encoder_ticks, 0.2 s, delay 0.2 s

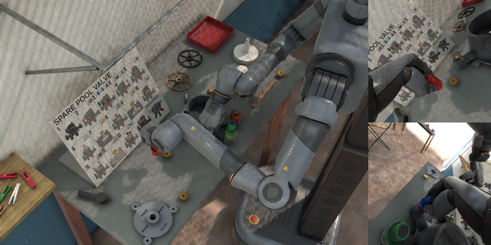R joints 25 13 -67 103 28 -58 2, 369 183 100, 0 8 -100, 25 96 7, 14, tips 16 33 123, 25 65 124, 6 62 124, -14 43 56. L joints 1 50 -14 109 57 -56 -14, 527 303 119, 1 -1 -100, -82 57 -1, 16, tips 17 -28 123, 25 -62 125, 6 -60 124, -14 -43 56. Torso joints 769. Camera 127 1063 1407, 22 -55 -80, -93 -37 0
2335,2192,1288,3222,2362,1390,2075,14,16,33,123,25,65,124,6,62,124,-14,43,56,2064,2618,1890,3283,2702,1408,1890,16,17,-28,123,25,-62,125,6,-60,124,-14,-43,56,769

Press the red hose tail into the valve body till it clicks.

2332,2187,1280,3192,2363,1408,2067,0,24,75,99,23,40,115,6,43,114,-13,42,57,2068,2618,1890,3276,2708,1407,1885,1,20,-52,115,24,-46,119,6,-52,120,-13,-42,56,768
